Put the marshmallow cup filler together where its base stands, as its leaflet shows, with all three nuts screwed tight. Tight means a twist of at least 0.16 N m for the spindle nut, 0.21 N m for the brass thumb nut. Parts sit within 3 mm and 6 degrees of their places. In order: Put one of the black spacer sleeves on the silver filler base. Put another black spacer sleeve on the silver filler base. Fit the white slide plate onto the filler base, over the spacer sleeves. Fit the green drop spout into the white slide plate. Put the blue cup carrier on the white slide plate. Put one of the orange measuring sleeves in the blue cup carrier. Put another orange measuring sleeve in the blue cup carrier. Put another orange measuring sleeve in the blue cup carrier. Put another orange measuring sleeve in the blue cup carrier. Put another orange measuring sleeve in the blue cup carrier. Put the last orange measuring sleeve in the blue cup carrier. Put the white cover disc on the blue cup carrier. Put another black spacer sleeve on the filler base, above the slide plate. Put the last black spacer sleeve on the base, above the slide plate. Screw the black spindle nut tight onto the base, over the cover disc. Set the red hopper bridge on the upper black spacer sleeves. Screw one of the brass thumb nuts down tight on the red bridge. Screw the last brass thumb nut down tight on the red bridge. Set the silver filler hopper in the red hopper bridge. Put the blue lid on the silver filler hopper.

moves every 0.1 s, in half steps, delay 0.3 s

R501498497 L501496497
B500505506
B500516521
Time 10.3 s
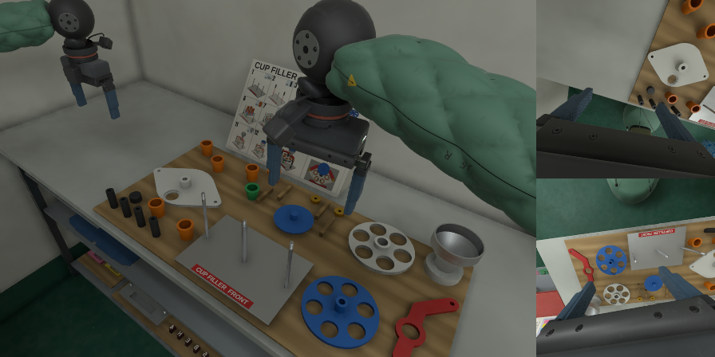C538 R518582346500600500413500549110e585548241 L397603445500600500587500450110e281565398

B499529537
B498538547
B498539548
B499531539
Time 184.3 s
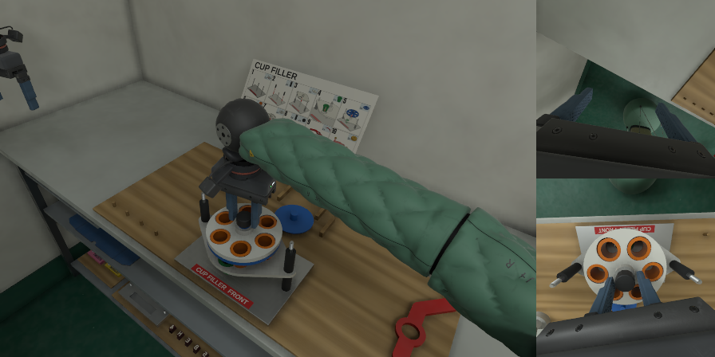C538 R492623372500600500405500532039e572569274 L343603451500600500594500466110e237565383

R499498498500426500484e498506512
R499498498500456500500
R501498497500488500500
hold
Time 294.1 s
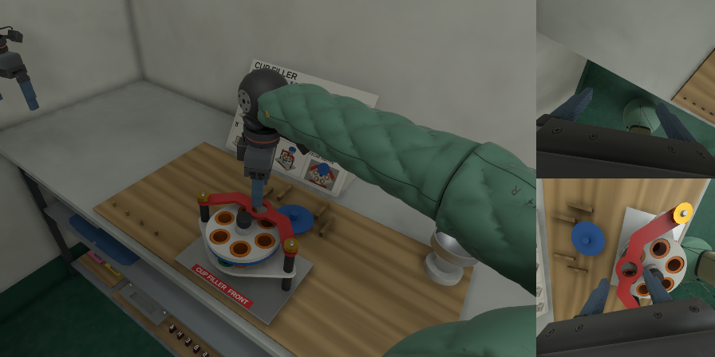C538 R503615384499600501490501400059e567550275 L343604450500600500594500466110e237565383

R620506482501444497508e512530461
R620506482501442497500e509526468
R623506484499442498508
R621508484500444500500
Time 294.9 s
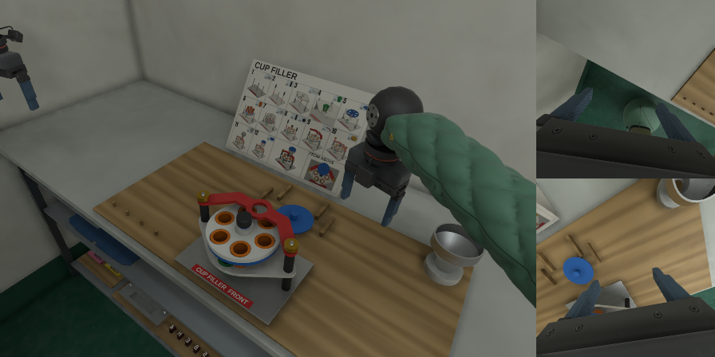C538 R557619377499600500569501428090e574566251 L343603451500600500594500466110e237565383

R616516484501460497504e502510510
R610520484502472499500e501508514
R596520488500484500500e500508517
R562516493e500504522
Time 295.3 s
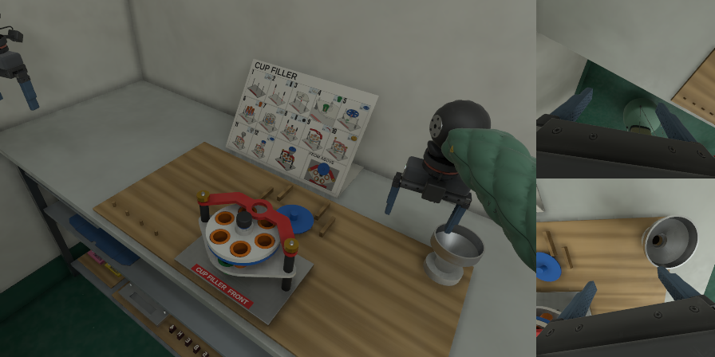C538 R583622374499600499593501462106e575570247 L343603450500600500594500466110e237565383

R533514496501498497500
R511508500
R500498500
hold
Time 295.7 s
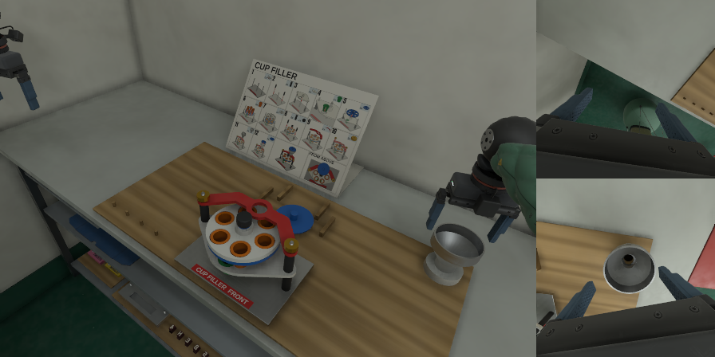C538 R603626371498600499597501476110e576572247 L344603450500600500594500466110e237565383

hold
hold
hold
R496494500
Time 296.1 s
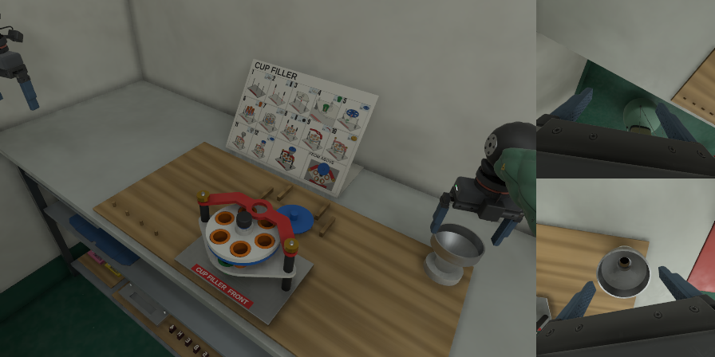C538 R606629371499600500597501476110e576572247 L343603450500600500594500466110e237565383

R494494500
hold
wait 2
R495504498
R491514499
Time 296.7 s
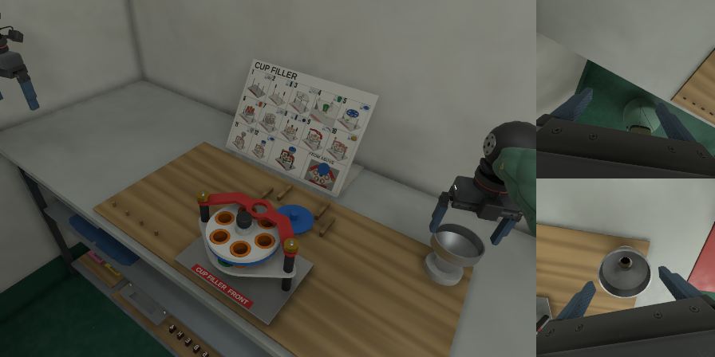C538 R605628371500600500597500476110e576572247 L343603450500600500594500466110e237565383

R493524498500498500500
R495530498
R497524497
R497514499
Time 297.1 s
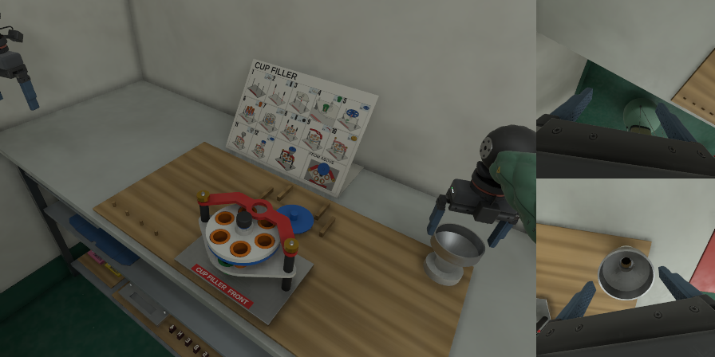C538 R605631371500600500597500476110e576573247 L343603450500600500594500466110e237565383

hold
hold
R497494499502500499483
R497496499
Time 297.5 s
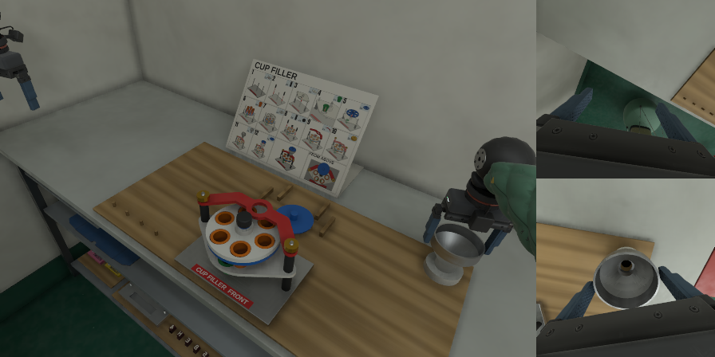C538 R605636371499600500597501477110e576575247 L344603450500600500594500466110e237565383

hold
hold
hold
hold
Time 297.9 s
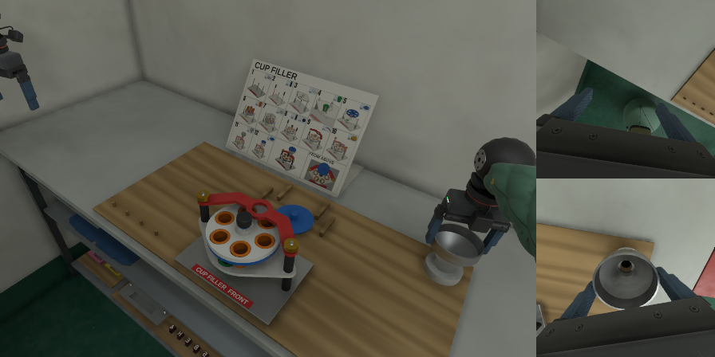C538 R605636371500600501597500477099e576575247 L343603450500600500594500466110e237565383

R506490493499500498492
R516482487
R522472485500500500500
R517464484
R490452491e497480510
R455442501e497476514
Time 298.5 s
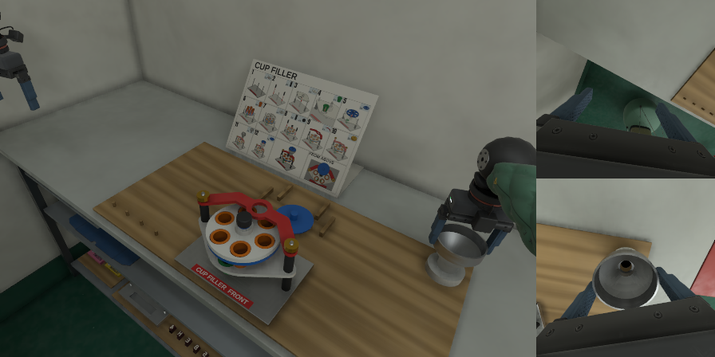C538 R607635370500600500597500477099e576575246 L344603451500600500594500466110e237565383

R420434510
R397436513
R387442513
R381446515e496476523
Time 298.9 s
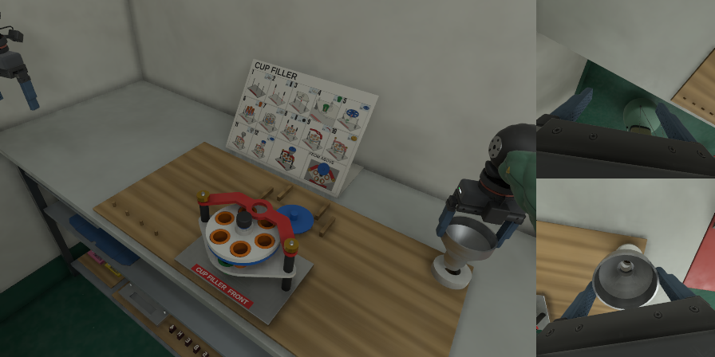C538 R605626369500600500597500477099e576572244 L344603450500600500594500466110e237566383

R377448515498500501500e495470530
R375452515e494470539
R376456517e494472543
R373458516e491468549
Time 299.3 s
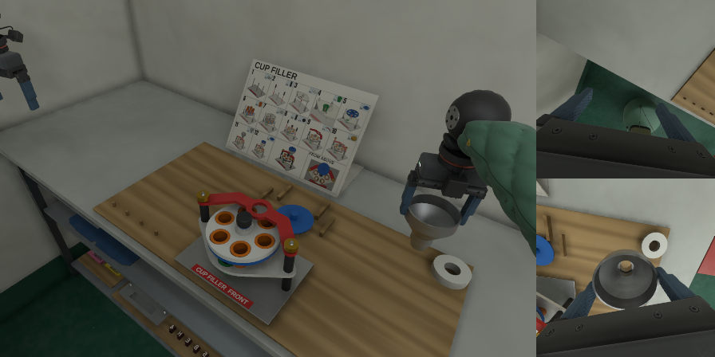C538 R581614372501600500597499477099e575569245 L343603450500600500594500466110e237565383

R375462515e489464549
R370462515e487462555
R375466515e487466559
R373472516e484464567
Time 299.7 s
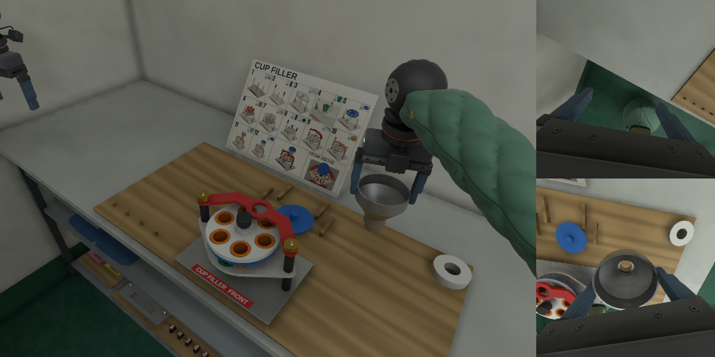C538 R555605375501600499597499477099e574563251 L343603451500600500594500466110e237565383

R373478516e481462570
R373482516e476460574
R385492513e476468570
R406504512e479478562
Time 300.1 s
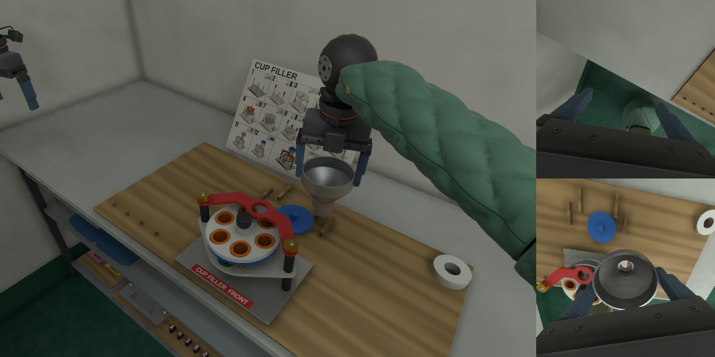C538 R528599379501600499597499477099e571555261 L343603451500600500594500466110e237565383

R440514507
R473518502
R493512499
R499502496
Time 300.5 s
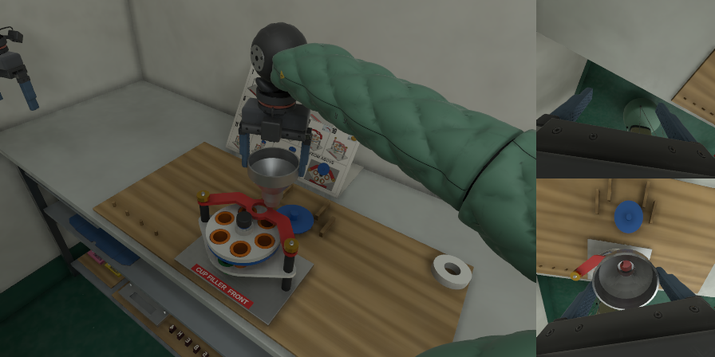C538 R503598382501600499597499477099e567548273 L343604451500600500594500466110e237566383

hold
hold
hold
hold
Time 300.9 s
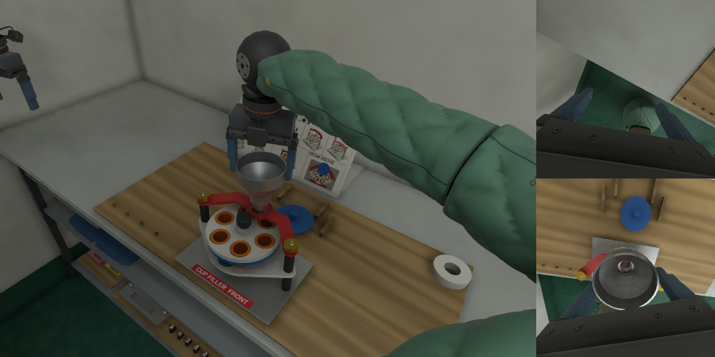C538 R500601383500600499597500477099e566548275 L343604451500600500594500466110e237566383

R503498497
R505498496
R503498497
hold
hold
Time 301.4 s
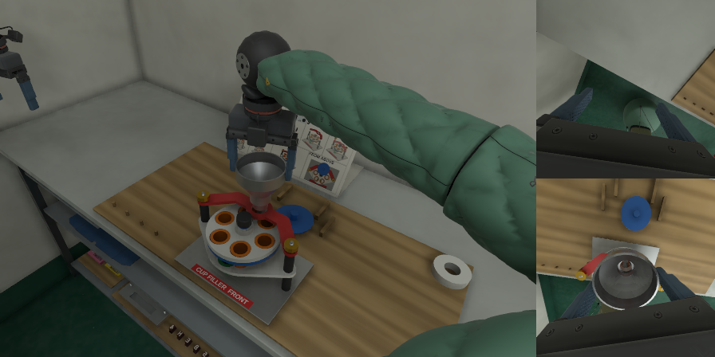C538 R500601383500600499597500477099e566548275 L343604451500600500594500466110e237566383

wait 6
R499498496501500502500
R499502496503500503500
R499504496
R500506496
R501506497
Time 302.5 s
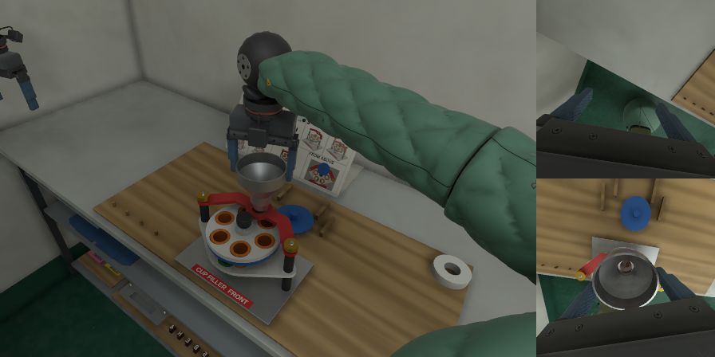C538 R500601383500600500597500477099e566548275 L343604451500600500594500466110e237566383

R499506498
R499508498
R501508497
R501508497
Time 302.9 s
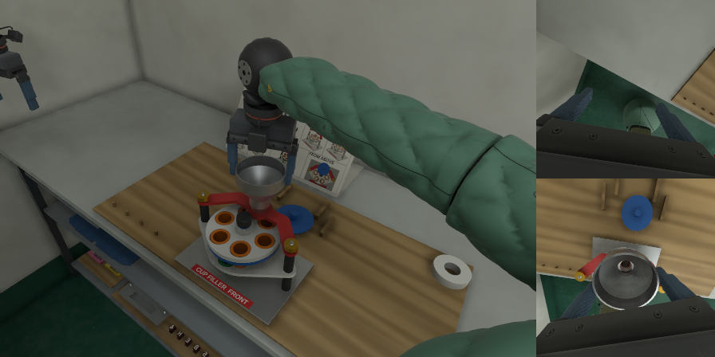C538 R500603382499600501597501477099e567550274 L343604451500600500594500466110e237566383

R501508497
R501508497
hold
hold
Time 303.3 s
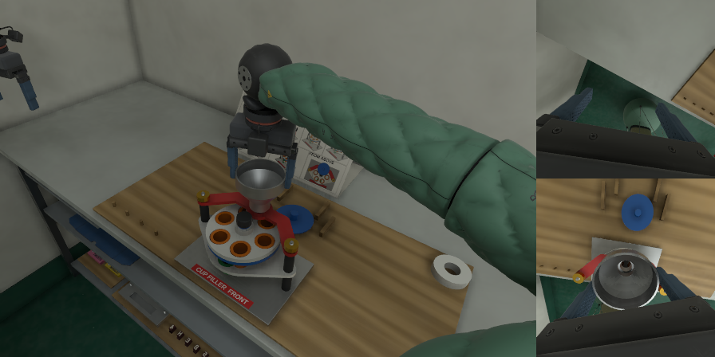C538 R500605382499600501597501477099e567551274 L343604451500600500594500466110e237566383

hold
R499498498500500500510
hold
hold
hold
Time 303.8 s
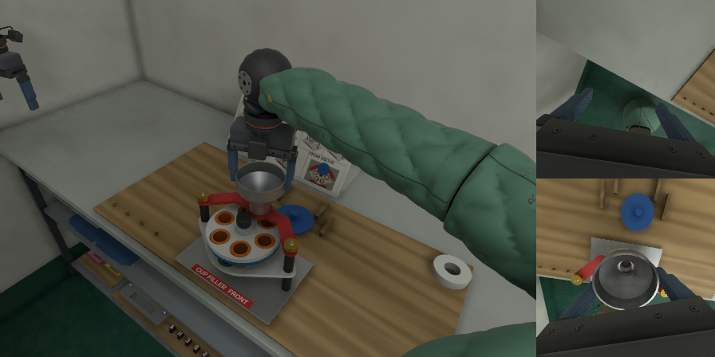C538 R500607382499600501597501477099e567551274 L343604451500600500594500466110e237566383

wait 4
R501490497
R501476497
R501452497500498500500e492480507
R501424497e488468507
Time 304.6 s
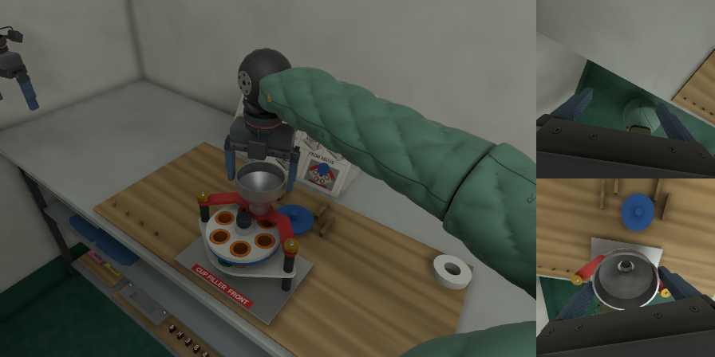C538 R500607383499600501597501477109e567551275 L343604451500600500594500466110e237566383

R502402499500496500489e486464508
R504388500499492498500e484464513
R509380507499486498481e481462518
R516382513500480500500e479464523
